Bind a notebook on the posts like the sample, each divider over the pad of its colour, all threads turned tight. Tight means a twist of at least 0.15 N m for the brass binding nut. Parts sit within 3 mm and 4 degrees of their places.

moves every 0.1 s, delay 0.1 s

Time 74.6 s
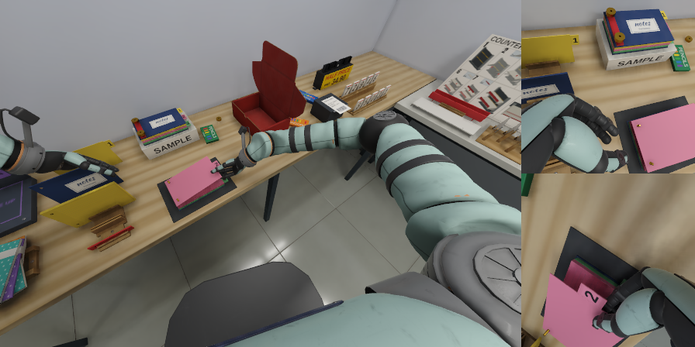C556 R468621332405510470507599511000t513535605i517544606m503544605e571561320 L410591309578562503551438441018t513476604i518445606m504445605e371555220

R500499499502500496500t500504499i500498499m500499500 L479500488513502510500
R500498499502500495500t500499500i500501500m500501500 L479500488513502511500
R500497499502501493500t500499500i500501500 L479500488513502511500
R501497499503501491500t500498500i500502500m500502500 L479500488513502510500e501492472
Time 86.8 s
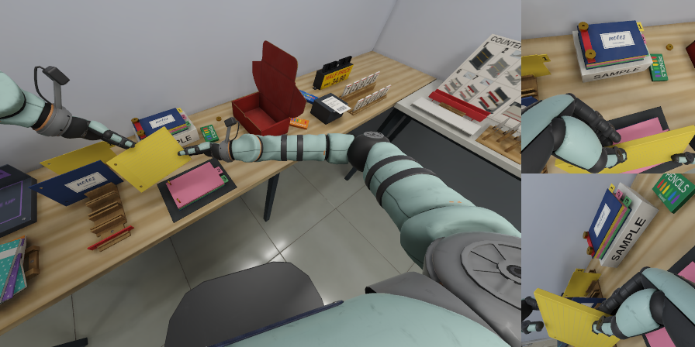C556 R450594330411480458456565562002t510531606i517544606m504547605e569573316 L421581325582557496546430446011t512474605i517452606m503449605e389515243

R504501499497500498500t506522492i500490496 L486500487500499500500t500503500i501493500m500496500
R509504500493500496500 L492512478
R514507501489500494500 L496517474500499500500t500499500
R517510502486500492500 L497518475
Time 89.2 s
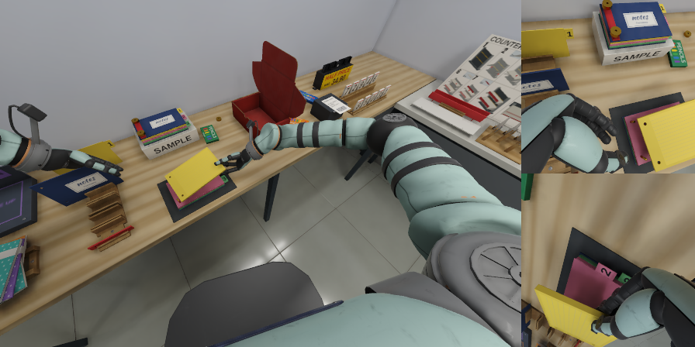C556 R470615334404496473498600492002t511531606i517544606m504548605e575562319 L415591311582557497547430447019t513477604i518445606m503445605e383517232

R494503494493504498500
R495503494493504497500
R497501495
R499499498499501500500
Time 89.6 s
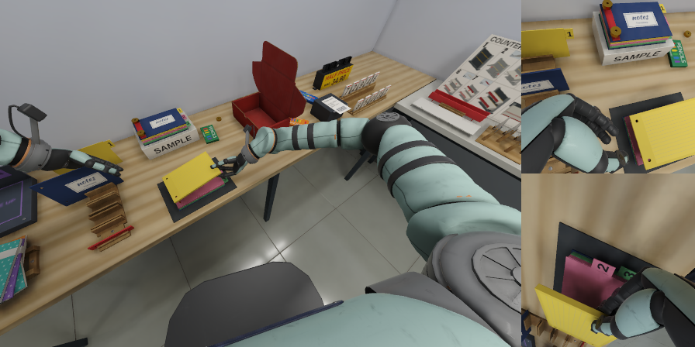C556 R468617332403497477501599485002t511531606i517544606m504548605e573562319 L415591311582557497547430447019t513477604i518445606m503445605e383517231

R501498499
hold
hold
R501500499501499501500
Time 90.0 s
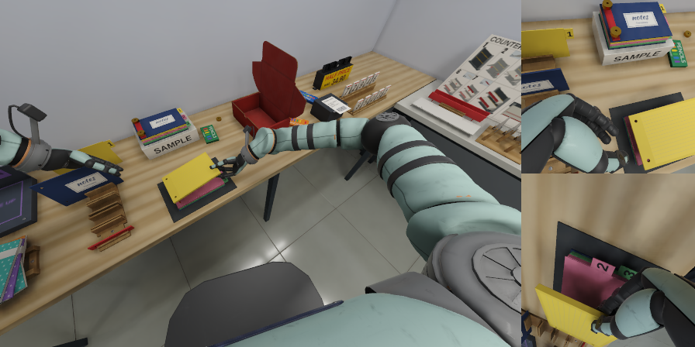C556 R468617332403497477500599485002t511531606i517544606m504548605e573562319 L415591311582557497547430447019t513477604i518445606m503445605e383517231

R502502498
R502502498
R501502499500500501500
R501502499
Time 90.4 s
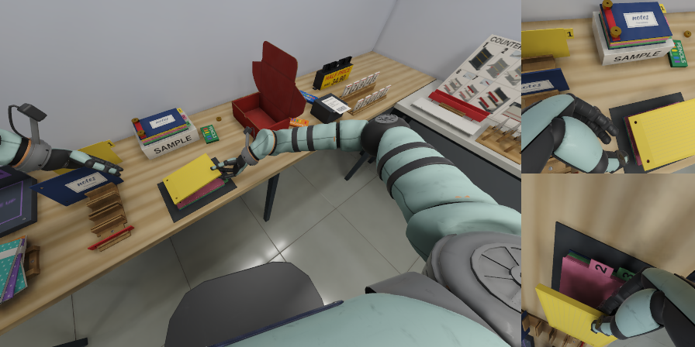C556 R468618332403496476500599485002t512531606i517544606m504548605e573564319 L415591311582557497547430447019t513477604i518445606m503445605e383517231

R501502499
hold
hold
hold
R500500500501500500500
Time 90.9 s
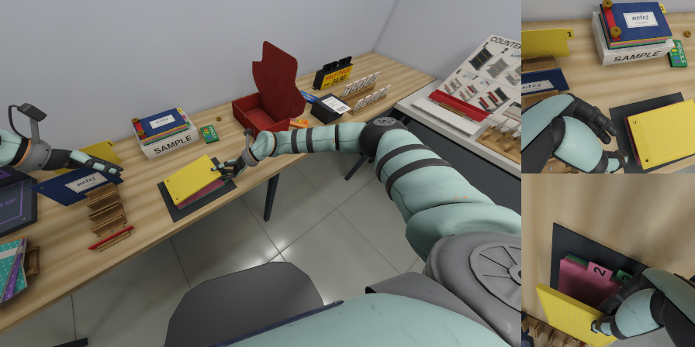C556 R468619332403496476499599485002t512531606i517544606m504548605e573565318 L415591311582557497547430447019t513477604i518445606m503445605e383517231

R500501500502500500500t506518494i500493497m500498499
R500499499502499499500t502506499i500498500m500499500
R500498499501499497500t500499500i500501500m500501500
R500497499501499493500t500499500i499502501
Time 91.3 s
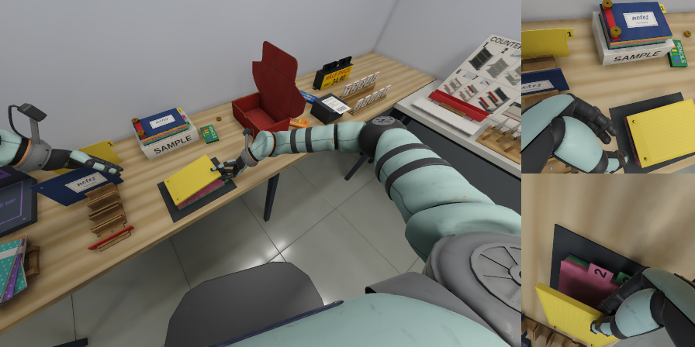C556 R468620332403499475502599488004t511529606i518544606m504548605e572564319 L415591311582557497547430447019t513477604i518445606m503445605e383517231

R500497499503499490500t500499500m500502500
R501499499505499489500t501499500i500503501m500503500
R501501499507499489500t501495499i500507500m500506500
R501502500508499489500t501494499i500514499m500508500
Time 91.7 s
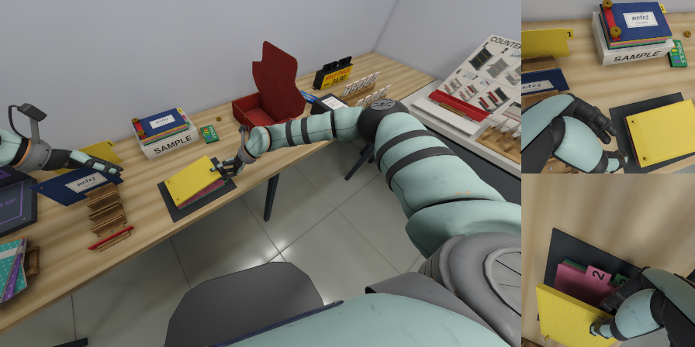C556 R468621332405516475518598495010t512527606i517548607m504551605e566553321 L415591311582557497547430447019t513477604i518445606m503445605e383517232

R501502500509500488500t501496499i500514498
R501501499509500488500t501499499i500512496m500503500
R502502500508499489500i501500498m500504501
R506502503504499493500i500495500
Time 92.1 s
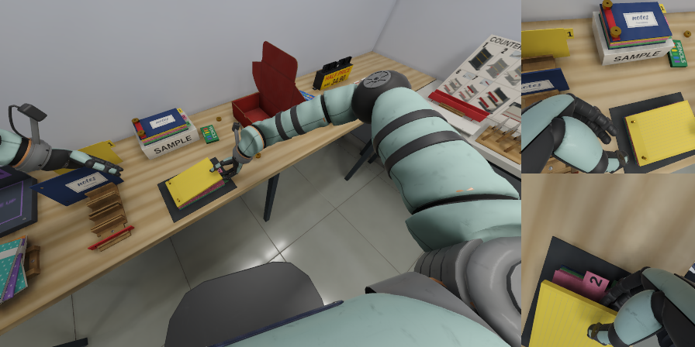C556 R469623333409535477534594508020t513524605i517561604m504553604e557541322 L415591311582557497547430447019t513477604i518445606m503445605e383517232

R511502506i500493501m500506502
R515501509m500507502
R517498510t500501500i500501500m500501501
R521495510t500499500i501500500m500497500
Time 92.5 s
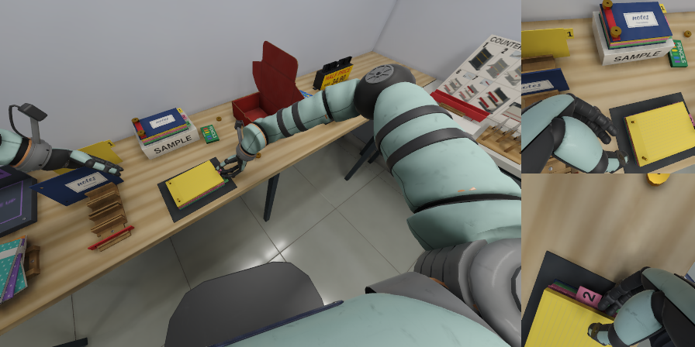C556 R474624336410537477536593509020t513525604i517555605m504559606e561541322 L415591311582557497547429447019t513477604i518445606m503445605e383517231

R523490510501500501500t500497500i500502500m500498499
R518476509502499503500
R511465506504498505500i500502500m500501500
R502471502506497509500
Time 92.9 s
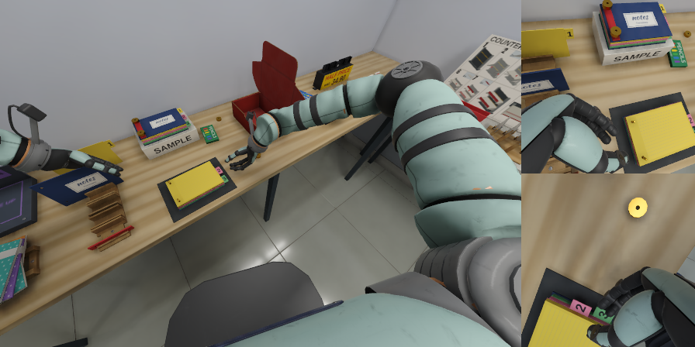C556 R482614341409534477532594512022t513522604i518557605m504556605e571537321 L415591311582557497547430447019t513477604i518445606m503445605e383517231

R493482499508496513500t500499500
R489489498509495514500
R489491498509495514500
R488492497509495515500
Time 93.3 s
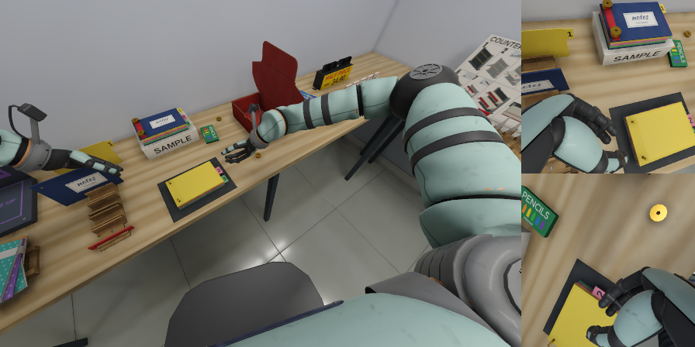C556 R477608340405519474512596526024t513521604i518557605m504557606e576542320 L415591311582557497547429447019t513477604i518445606m503445605e383517232

R488492497509495515500
R489492497509495514500
R489491498509495514500
R488491498509495515500
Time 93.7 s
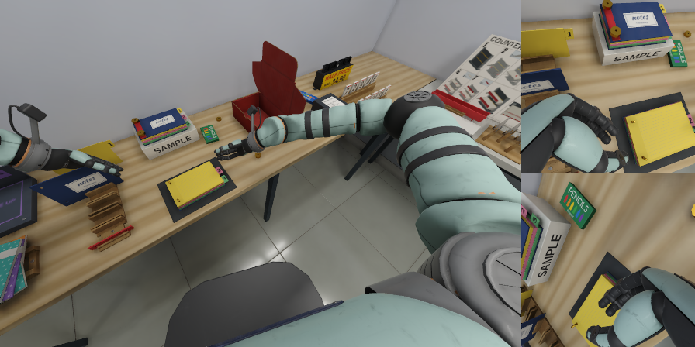C556 R470604339406500467485590540024t513521604i518557605m504557606e580554319 L415591311582557497547430447019t513477604i518445606m503445605e383517232

R488492498509495515500 L501499499
R488492498509496514500
R488492497509496514500
R487491497509495515500
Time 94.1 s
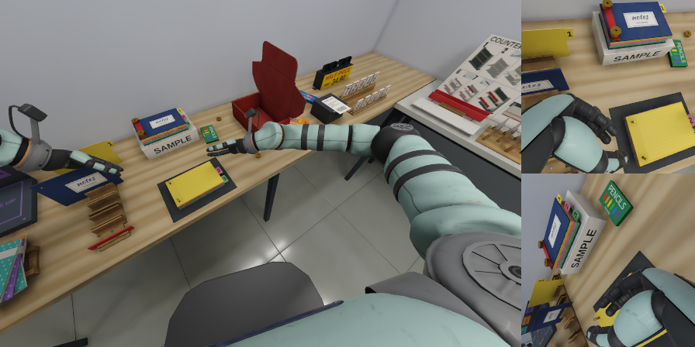C556 R465601338409487460466580549024t513521604i518557605m504557606e579571315 L415591311582557497547430447019t513477604i518445606m503445605e383517232

R488492498509496514500
R494495499505498508500
R499497499501499503500
hold
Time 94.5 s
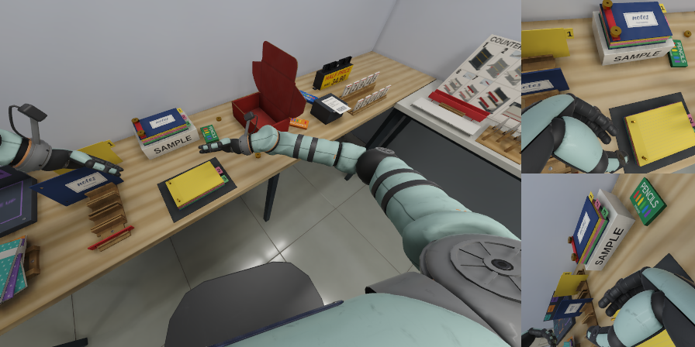C556 R462599338414478454454571553024t513521604i518557605m504557606e577581311 L415591311582557497547430447019t513477604i518445606m503445605e383517232

hold
L501498499500499500500
L497495500501499501500
L487488501503498502500
